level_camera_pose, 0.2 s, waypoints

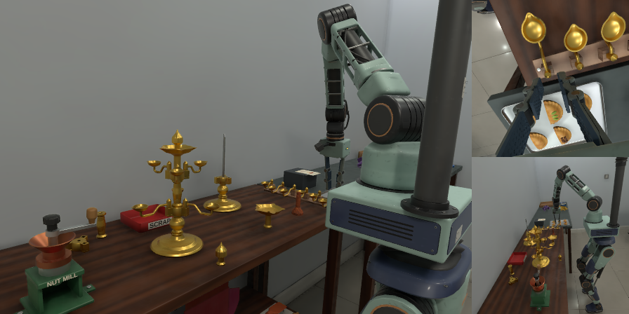R 386 324 1252, 8 99 10, -73 -1 69, 28. Base. Camera 413, 1 18 98, 100 -3 0
R596581563508599510427499569028 B500500500

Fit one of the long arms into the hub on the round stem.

R596585562
